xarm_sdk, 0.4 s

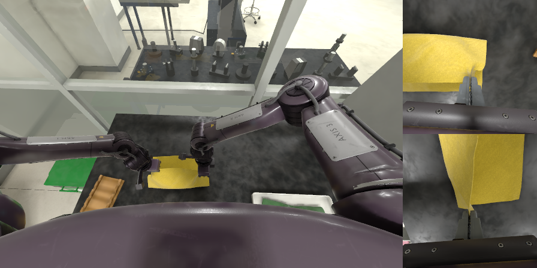R 355 -14 915, -6 -5 -100, 100 -1 -6, 2. L 364 235 912, 14 1 -99, 3 100 1, 2. Base. Head 0 58. Camera 125 2 1621, 53 0 -85, 0 -100 0
right.set_servo_cartesian([355.3, -14.1, 915.3, -176.7, 2.9, 89.7])
right.set_gripper_position(14)
left.set_servo_cartesian([364.3, 235.1, 911.5, 179.4, 7.7, 178.0])
left.set_gripper_position(16)
base.move(0.0, 0.0, 0.0)
head.move(0.0, 57.9)

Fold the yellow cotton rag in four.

right.set_servo_cartesian([405.1, -11.5, 888.6, -175.0, 2.3, 90.7])
right.set_gripper_position(2)
left.set_servo_cartesian([410.3, 237.4, 885.0, 179.6, 4.6, 179.9])
left.set_gripper_position(4)
base.move(0.1, 0.0, 0.0)
